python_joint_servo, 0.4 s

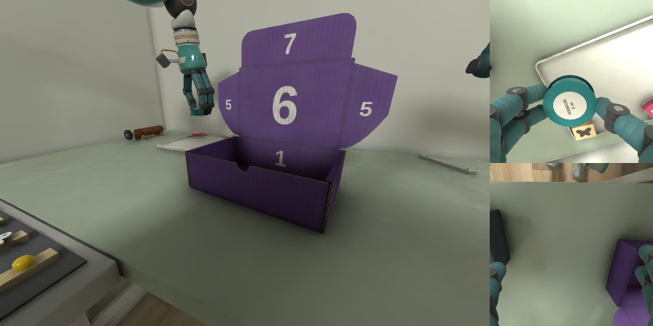R joints 126 56 -76 117 111 -79 -25, 386 -18 974, -4 17 -98, -41 90 17, 126, tips 0 -75 145, 12 74 147, -12 73 147. L joints 84 113 -66 95 107 -77 -89, 446 544 927, 11 0 -99, 7 100 1, 45, tips 0 31 145, 12 -31 147, -12 -31 147. Torso joints 395. Base. Head 46 20. Camera 162 67 962, 65 67 -34, 72 -70 0
right.servo_j([2.196, 0.971, -1.322, 2.050, 1.940, -1.379, -0.433])
right.gripper.move(0.126)
right.move_thumb(0.000, -0.075, 0.145)
right.move_index(0.012, 0.074, 0.147)
right.move_middle(-0.012, 0.073, 0.147)
left.servo_j([1.475, 1.970, -1.149, 1.658, 1.872, -1.337, -1.546])
left.gripper.move(0.045)
left.move_thumb(0.000, 0.031, 0.145)
left.move_index(0.012, -0.031, 0.147)
left.move_middle(-0.012, -0.031, 0.147)
torso.move(0.395)
base.move(0.000, 0.000, 0.000)
head.move(0.802, 0.350)

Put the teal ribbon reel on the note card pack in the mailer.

right.servo_j([2.196, 0.971, -1.323, 2.050, 1.940, -1.379, -0.433])
right.move_middle(-0.012, 0.074, 0.147)
left.servo_j([1.446, 2.101, -1.103, 2.047, 1.862, -1.260, -1.155])
left.gripper.move(0.030)
left.move_thumb(0.000, 0.020, 0.143)
left.move_index(0.012, -0.024, 0.146)
left.move_middle(-0.012, -0.021, 0.145)
base.move(0.000, 0.000, -0.001)
head.move(0.799, 0.351)
